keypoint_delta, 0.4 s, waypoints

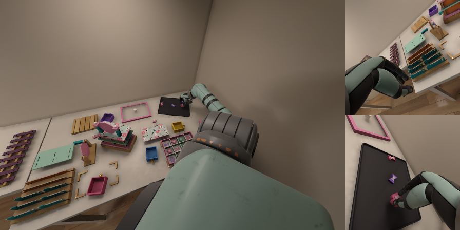R 107 581 629, 0 100 0, -70 0 72, 2, tips 12 31 105, 13 55 106, 6 37 56. L -467 442 -76, 0 100 0, 59 0 -80, 14, tips 13 -26 105, 17 -52 106, 3 -52 106. Base. Head -59 46. Camera 638, 4 75 66, 100 -5 0

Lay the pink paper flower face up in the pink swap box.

R505476463496500505500500496t501507497i501493498m500500500 L500500500503500496497500503t500500500i500499500 B500500500 E500500
